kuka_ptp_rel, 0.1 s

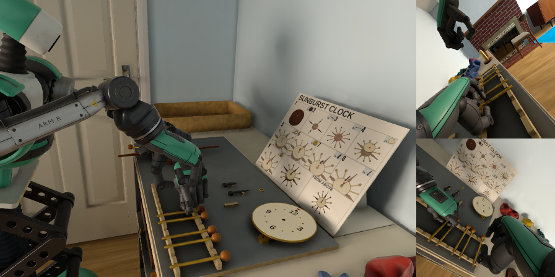R joints 111 104 -80 126 84 -72 24, 438 -401 164, -1 -1 -100, 100 -1 -1, 8, tips 17 31 107, 18 64 108, 7 43 74, -10 40 66, -22 39 60. L joints 88 -3 -88 67 106 -34 -38, 484 -287 23, 1 -37 -93, 0 93 -37, 7, tips 17 -31 106, 18 -63 108, 6 -44 74, -10 -40 66, -22 -39 59. Torso joints 163. Base. Camera 331 -892 457, 30 89 -34, 95 -31 3

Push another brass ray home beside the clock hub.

R: GRIP(7.7)
L: GRIP(3.2)
L: SET_thumb({thumb_x 0.9, thumb_y -5.1, thumb_z 0.1})
L: SET_index({index_x 1.2, index_y 5.8, index_z -0.9})
